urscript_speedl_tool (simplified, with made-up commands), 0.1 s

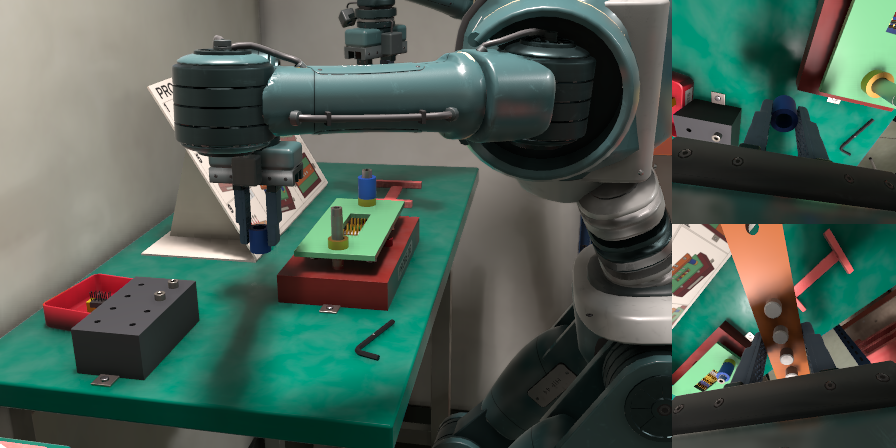R 63 257 1410, 0 100 0, 68 0 73, 40. L -111 356 1007, -1 100 -1, 97 1 -24, 27. Base. Camera 456, -1 32 95, 100 3 0

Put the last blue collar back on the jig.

right: speedl(in_tool([0.000, 0.000, 0.000, 0.00, 0.00, 0.00]), a=5)
right: rq_move(186)
left: speedl(in_tool([0.073, 0.144, -0.158, -0.01, 0.05, 0.00]), a=5)
left: rq_move(255)
set_base([0.000, 0.000, 0.00])
